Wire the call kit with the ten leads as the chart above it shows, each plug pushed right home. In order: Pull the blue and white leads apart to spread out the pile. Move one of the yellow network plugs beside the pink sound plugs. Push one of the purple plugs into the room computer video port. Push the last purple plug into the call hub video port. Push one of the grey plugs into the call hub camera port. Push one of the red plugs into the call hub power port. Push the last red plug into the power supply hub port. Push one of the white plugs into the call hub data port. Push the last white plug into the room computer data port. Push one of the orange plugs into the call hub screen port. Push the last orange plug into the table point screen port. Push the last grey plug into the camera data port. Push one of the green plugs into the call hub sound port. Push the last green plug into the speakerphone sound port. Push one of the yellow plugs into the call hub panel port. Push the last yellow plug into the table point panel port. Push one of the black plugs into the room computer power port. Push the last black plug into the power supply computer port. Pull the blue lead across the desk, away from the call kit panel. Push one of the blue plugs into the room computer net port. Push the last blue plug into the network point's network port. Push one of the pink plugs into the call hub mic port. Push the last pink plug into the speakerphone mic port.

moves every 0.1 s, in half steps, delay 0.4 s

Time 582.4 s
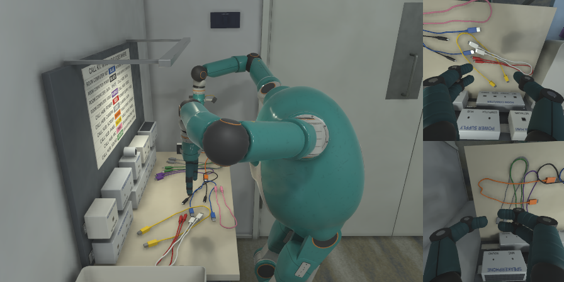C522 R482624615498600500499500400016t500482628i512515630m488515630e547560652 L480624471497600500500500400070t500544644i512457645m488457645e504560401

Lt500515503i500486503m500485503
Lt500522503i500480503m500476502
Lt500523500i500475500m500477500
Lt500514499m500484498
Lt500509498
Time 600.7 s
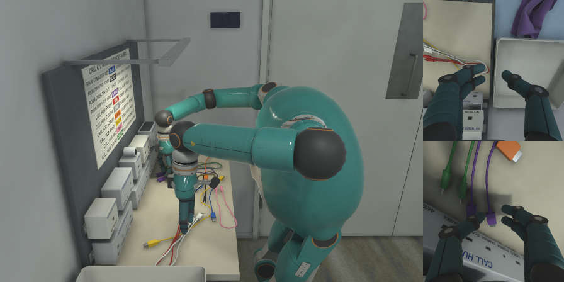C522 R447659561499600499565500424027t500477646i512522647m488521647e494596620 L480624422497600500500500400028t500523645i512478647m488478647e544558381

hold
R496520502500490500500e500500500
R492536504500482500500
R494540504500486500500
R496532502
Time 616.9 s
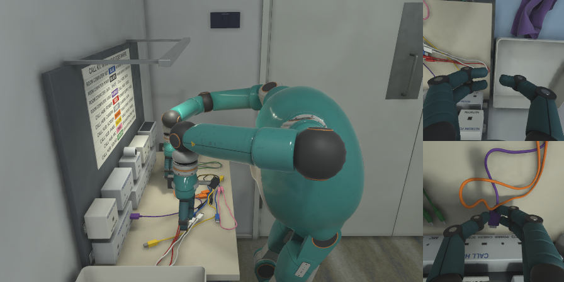C522 R453655543493600498507499400011t500486644i512513645m488516647e489598611 L480624422497600500500500400018t500518630i512483631m488483631e543558381

R474504486t500531481
Rt500529483i500478490m500474488
Rt500526485i500481491m500476489
Rt500522489i500484493m500480491
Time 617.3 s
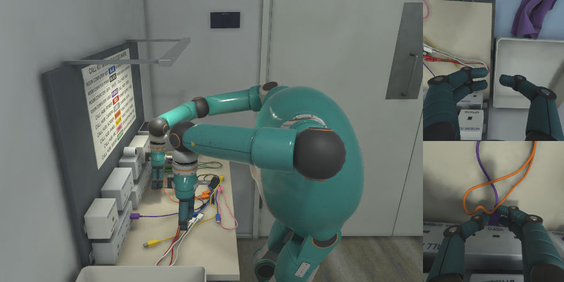C522 R442658529493600497517498401011t500487644i512513645m488516647e483599595 L480624422497600500500500400018t500518630i512483631m488483631e543558381

R500500500
hold
hold
hold
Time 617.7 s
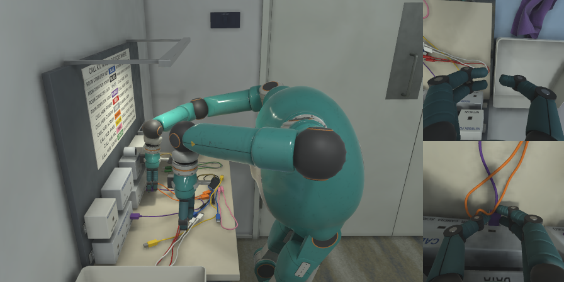C522 R438658527492600497517498401011t500487644i512513645m488516647e482599592 L480624422497600500500500400018t500518630i512483631m488483631e544558381

R494500500
R488500500500504500500
R484500500
R482498500
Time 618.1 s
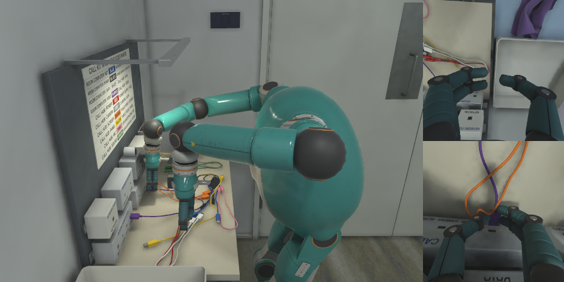C522 R438658527492600497517498401011t500486644i512513645m488517647e482599592 L480624422497600500500500400018t500518630i512483631m488483631e544558381

R482498498
R480498500t500524487i500483492m500478490
R474498500t500527485i500480491m500476489
R470498502t500530482i500477489m500473487
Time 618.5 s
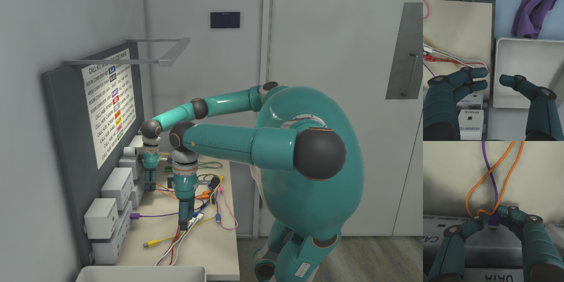C522 R436658527492600497515498401011t500486644i512513645m488517647e482599591 L480624422497600500500500400018t500518630i512483631m488483631e544558381

R472498502t500532480i500476488m500472486
hold
hold
hold
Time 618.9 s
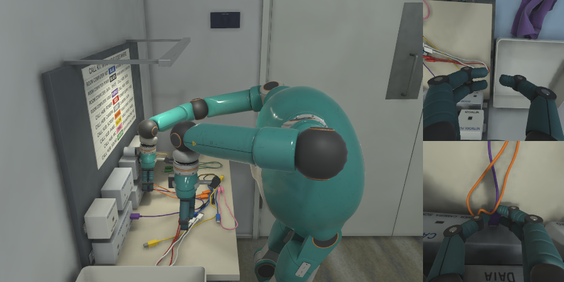C522 R434658527494600497516498401011t500486644i512513645m488516647e481599589 L481624422497600500500500400018t500518630i512483631m488483631e544558381

R490498500
R500498500
R502500500
hold
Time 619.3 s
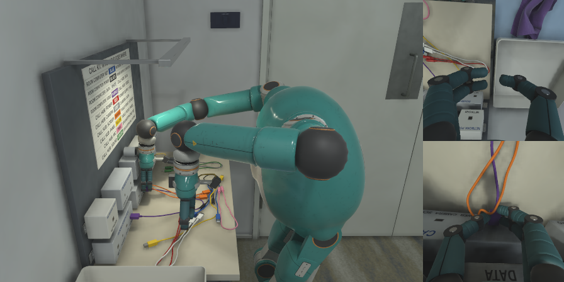C522 R433658527494600497516498401011t500487644i512513645m488516647e481599588 L481624422497600500500500400018t500518630i512483631m488483631e544558381

hold
Rt500531481
Rt500523488i500484493m500480491
Rt500505497i500498499m500494497
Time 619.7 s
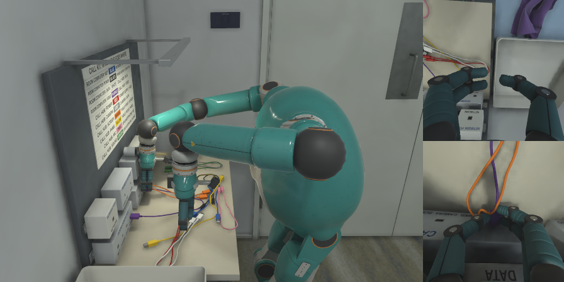C522 R433658527493600497515498401011t500487644i512513645m488516647e481599589 L480624422497600500500500400018t500518630i512483631m488483631e543558381

Rt500492501i500508501m500504500
Rt500490502i500509502m500505500
Rt500491502i500510502m500505500
Rt500495501i500507501m500503500
R500500500t500499500i500502500m500501500
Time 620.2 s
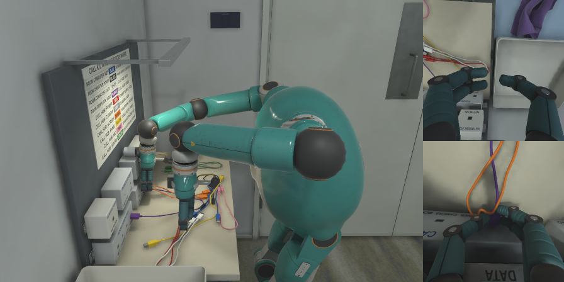C522 R434658527492600497515498401013t500485644i512513645m488517647e482599589 L480624422497600500500500400018t500518630i512483631m488483631e544558381

Rt500501500i500499500
hold
hold
hold
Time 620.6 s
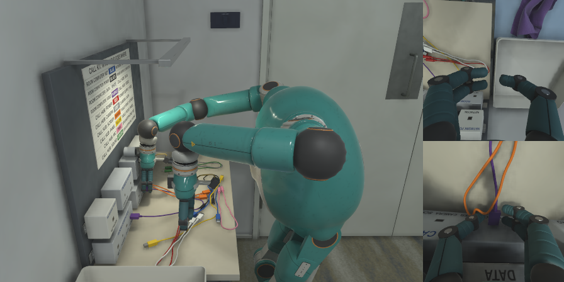C522 R434658527492600497515498401030t500476646i512523647m488522647e482599589 L480624422497600500500500400018t500518630i512483631m488483631e544558381

hold
Lt500507506i500493506m500493506
Lt500524516i500476515m500476515
Lt500540517i500456516m500456516
Lt500544509i500452508m500453508
Lt500533501
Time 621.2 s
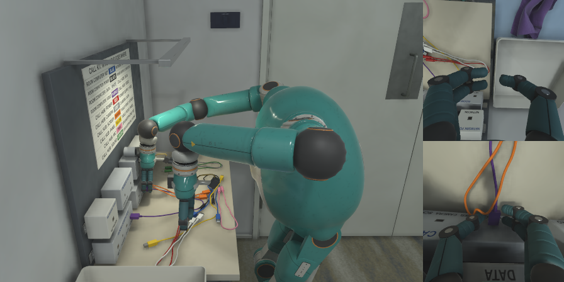C522 R434658527492600497515498401028t500477646i512522647m488522647e482599589 L480624422497600500500500400018t500518630i512483631m488483631e543558381

Lt500519497i500484498m500484498
Li500495499
hold
R504496502 Lt500496500i500504500m500505500
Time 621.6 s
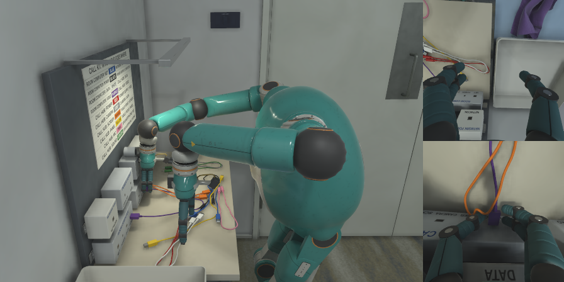C522 R434658527492600497515498401028t500477646i512522647m488522647e482599589 L480624422497600500500500400110t500563648i512435648m488436648e544558381

R522478506 Lt500487500i500512500m500512500
R540460518500504500500 Li500512500m500512500
R538458548500510500500e511478562 Lt500490500i500511500m500511500
R527470578500516498500e519480578 Lt500494500i500511500m500511500
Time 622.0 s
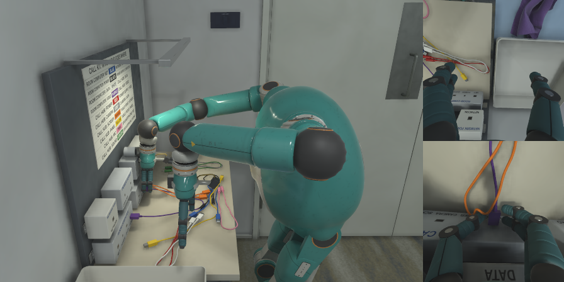C522 R434658527492600497515498401028t500477646i512522647m488522647e482599589 L480624422497600500500500400126t500575645i512426647m488426647e544558381

R517484598500518496500 Lt500495500i500511500m500511500
R511494602502520496500 Lt500495500i500511500m500511500
R511498602502520496500 Lt500494500i500511500m500511500
R511500602500518498500 Lt500493500i500511500m500511500
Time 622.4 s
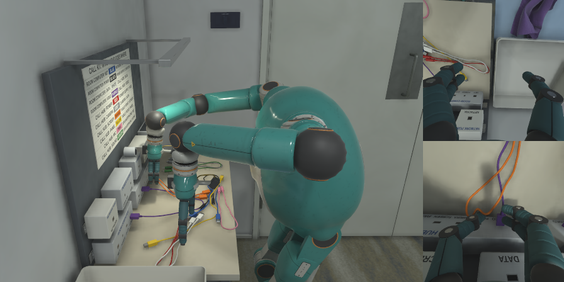C522 R441651534491600497510498401028t500477646i512522647m488522647e483596598 L480624422497600500500500400102t500560646i512441647m488441647e544558381

R509500604500518498500 Lt500492500i500511500m500512500
R509502602502520496500 Lt500491500i500511500m500512500
R509502602502520496500 Lt500491500i500512500m500512500
R509500602502518498500e548480558 Lt500491500i500512500m500512500
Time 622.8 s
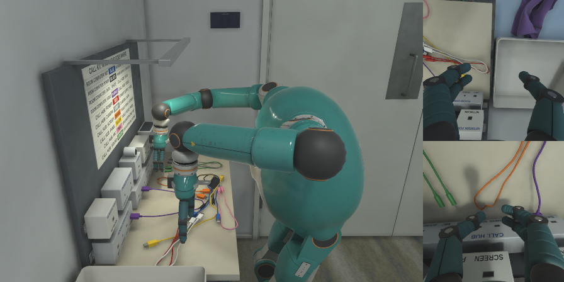C522 R444649556493600499496499400028t500477646i512522647m488522647e490594615 L480624422497600500500500400082t500554646i512455647m488455647e544558381

R511500602500518498500e550476554 Lt500491500i500512500m500511500
R511502602500520498500 Lt500489500i500506500m500506500
R509512600500520498500 Lt500488500i500505500m500504500
R507526594502518498500 Lt500487500
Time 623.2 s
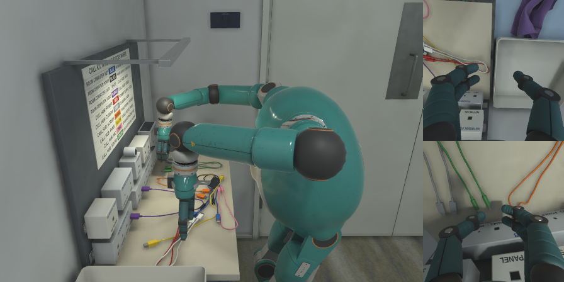C522 R446650578495600500481499402028t500477646i512522647m488522647e500592629 L480624422497600500500500400057t500543646i512468647m488469647e544558381

R507532580502516498500 Lt500491498i500508498m500508498
R504530560500512498500 Lt500496500i500501500m500501500
R502520534500508498500 Lt500498500i500499500m500499500
hold
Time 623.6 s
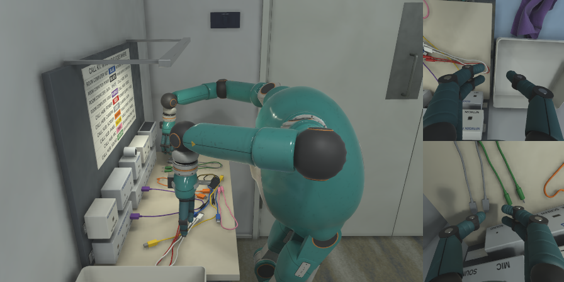C522 R448651599496600501468499405028t500477646i512522647m488522647e511588640 L480624422497600500500500400035t500530646i512477647m488477647e544558381

hold
hold
hold
R506518504500486500500
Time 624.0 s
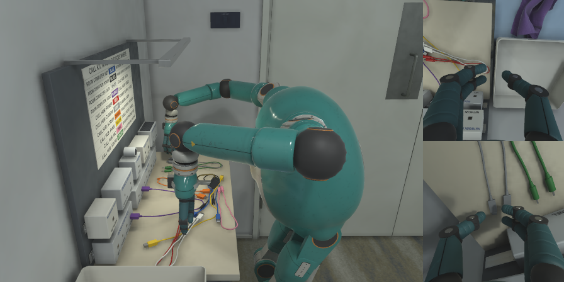C522 R449656610498600501460500408028t500477646i512522647m488522647e516589644 L480624422497600500500500400027t500523646i512480647m488480646e544558381

R508536508500474500500
R508542508500478500500
R504538506500490502500
R502528506
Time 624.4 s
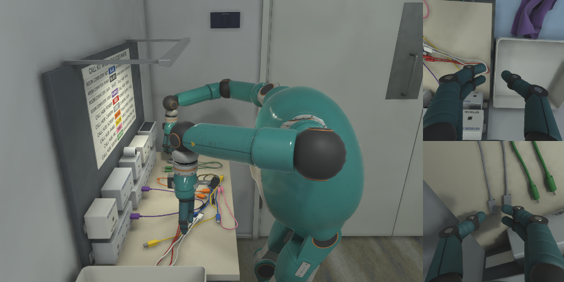C522 R449657610498600501461500408028t500477646i512522647m488522647e516589643 L480624422497600500500500400027t500523646i512479647m488479647e544558381

R502514506500498500500
R502506506
hold
Rt500499500
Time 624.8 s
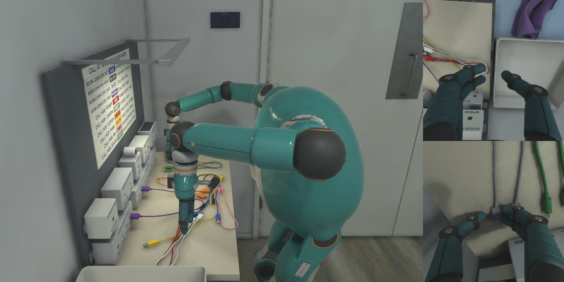C522 R450665612497600501473500404028t500477646i512522647m488522647e517592644 L480624422497600500500500400027t500523646i512479647m488479647e544558381

hold
hold
Rt500505500i500495500m500495500
hold
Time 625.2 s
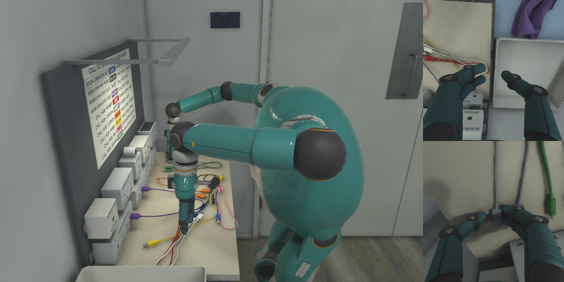C522 R450666613497600501474500403028t500478645i512523647m488522647e518593644 L480624422497600500500500400027t500523646i512479647m488479647e544558381

Rt500505500i500495500m500495500
Rt500505500i500495500m500495500
Rt500505500i500495500m500495500
Rt500505500i500495500m500495500
Rt500501500i500499500m500499500
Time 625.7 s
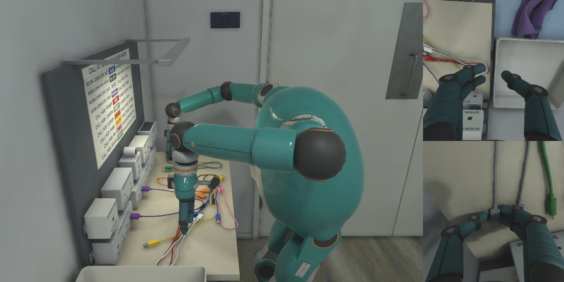C522 R450666613497600501474500403020t500481645i512519647m488518647e518593644 L480624422497600500500500400027t500523646i512479647m488479647e543558381

Rt500514494i500490496m500490496
Rt500526485i500480491m500480490
Rt500534478i500473486m500473485
Rt500532479m500473486
Rt500532480
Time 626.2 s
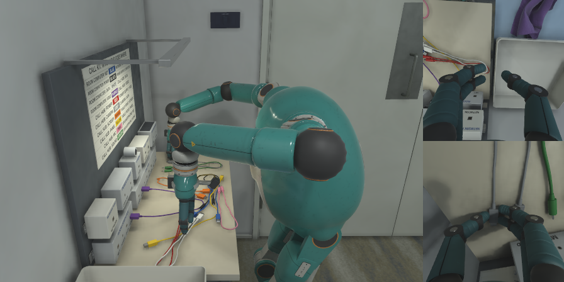C522 R451666613497600501474500403014t500484646i512516647m488515647e518593644 L480624422497600500500500400027t500523646i512479647m488479647e543558381

hold
hold
R508474488
R518448474500496502500
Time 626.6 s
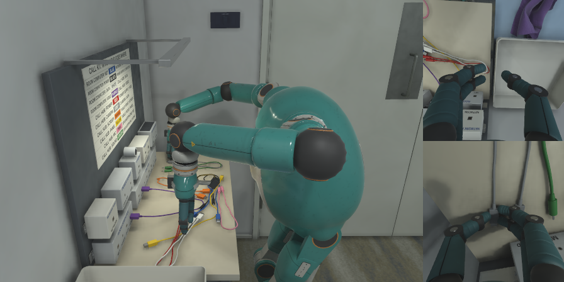C522 R450666613497600501474500403010t500487644i512515646m488514646e518593644 L480624422497600500500500400027t500523646i512479647m488479647e544558381

R534444450500492502500
R547460428500490502500
R543476414500490502500e490490494
R533486406498490502500
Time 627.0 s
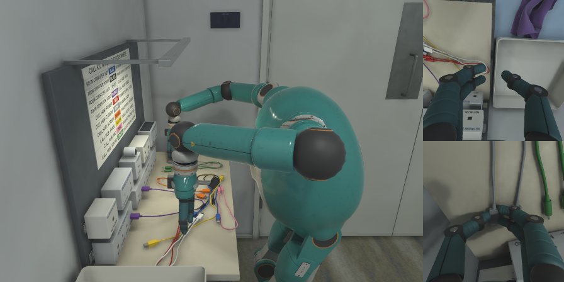C522 R452662611497600501474500403010t500487644i512515646m488514646e518592645 L480624422497600500500500400027t500523646i512479647m488479647e543558381

R521496400498490500500
R509500396498488500500
R493500396498488502500
R477500400498490502500
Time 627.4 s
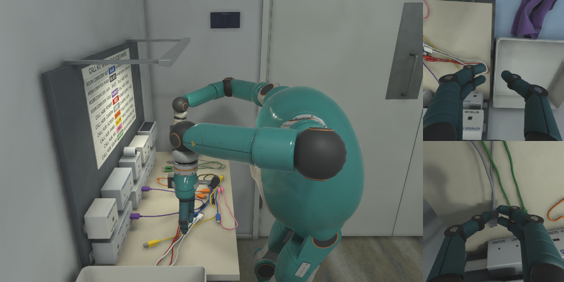C522 R460655595495600501482500402010t500487644i512515646m488514646e519588645 L480624422497600500500500400027t500523646i512479647m488479647e544558381

R457506408498490502500
R441510416498490502500
R429514429498490502500
R426516441498490502500
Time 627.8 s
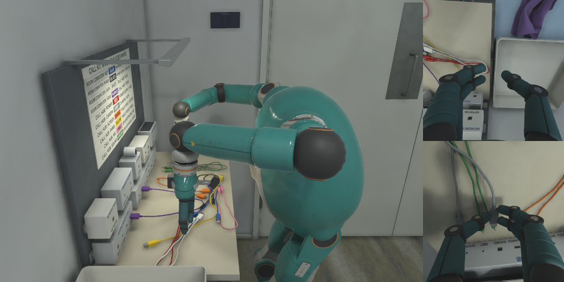C522 R461654573493600499490498401010t500487644i512515646m488514646e508593637 L480624422497600500500500400027t500523646i512479647m488479647e543558381

R434514459498492502500
R448508474
R470504488
hold
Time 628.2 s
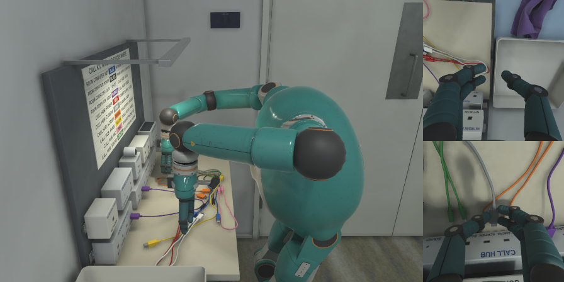C522 R447657556493600497497497400010t500487644i512515646m488514646e495598621 L480624422497600500500500400027t500523646i512479647m488479647e543558381

hold
R500500502
Rt500531481i500473487m500472485
hold
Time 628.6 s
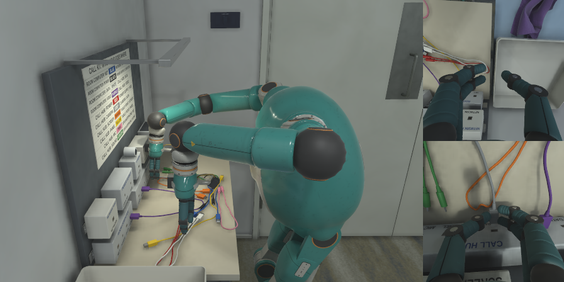C522 R438658551493600497500497400010t500487644i512515646m488514646e489600612 L480624422497600500500500400027t500523646i512479647m488479647e543558381

hold
R494498500500494500500
R486498502500490500500
R484498502500492500500
R488500500
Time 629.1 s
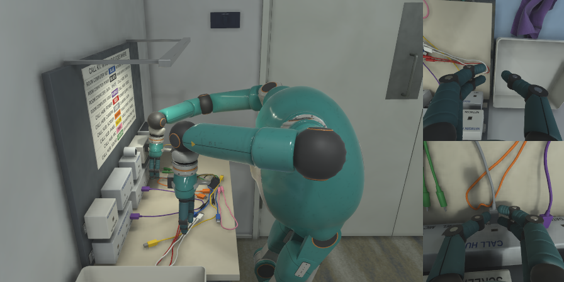C522 R438658551492600497500497400010t500487644i512515646m488514646e489600612 L480624422497600500500500400027t500523646i512479647m488479647e544558381

R488500500
R490500500
R492498500
hold
